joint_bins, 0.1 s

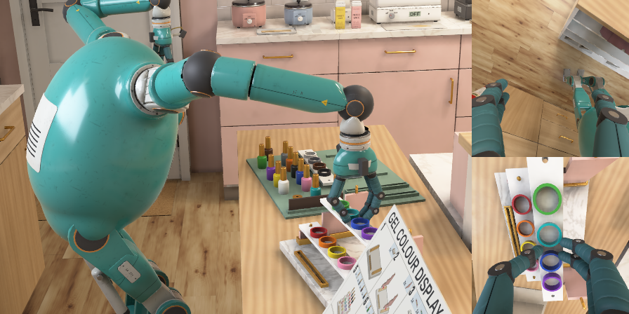R joints 93 123 -96 73 117 -76 -24, 290 -724 131, 2 0 -100, 99 -15 2, 24, tips 0 -20 145, 12 22 147, -12 20 146. L joints 121 125 -74 143 -60 96 -44, 265 349 218, 0 0 -100, 0 -100 0, 126, tips 0 75 145, 12 -74 147, -12 -74 147. Torso joints 414. Base. Camera -465 -1842 750, 38 86 -34, 91 -42 -4

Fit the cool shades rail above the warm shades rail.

128 128 127 128 129 129 128 18 128 128 128 128 128 128 128 128 128 128 128 128 128 128 128 128 255 128 128 128 128 128 128 128 128 128 128 128 128 128
